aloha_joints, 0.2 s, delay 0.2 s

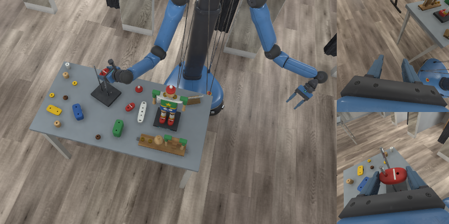R joints 35 27 88 -59 -104 -110, 378 -653 273, -50 -67 -55, -81 59 1, 71. L joints 50 33 68 47 -106 91, 533 511 196, 45 -56 -69, -78 -63 0, 51. Torso joints 665. Base. Camera 1318 -351 1637, -45 5 -89, 1 100 5
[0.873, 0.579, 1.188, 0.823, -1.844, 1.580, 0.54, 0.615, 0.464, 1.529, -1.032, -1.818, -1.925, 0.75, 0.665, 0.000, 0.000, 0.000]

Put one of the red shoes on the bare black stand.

[0.872, 0.579, 1.189, 0.823, -1.845, 1.581, 0.54, 0.616, 0.415, 1.311, -0.989, -1.673, -1.695, 0.65, 0.665, 0.000, 0.000, 0.000]
